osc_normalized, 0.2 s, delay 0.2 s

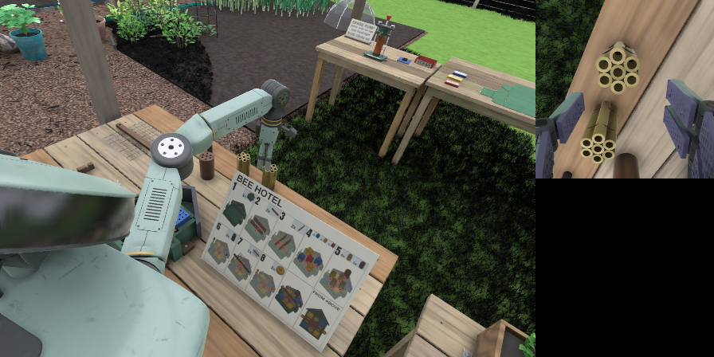R 876 14 149, -1 0 -100, -98 -20 1, 76. Base. Camera 96 -261 821, 69 23 -68, 40 -91 10

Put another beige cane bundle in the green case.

[0.002, -0.006, -0.001, 0.000, 0.000, 0.000, -0.27, 0.000, 0.000, 0.000]
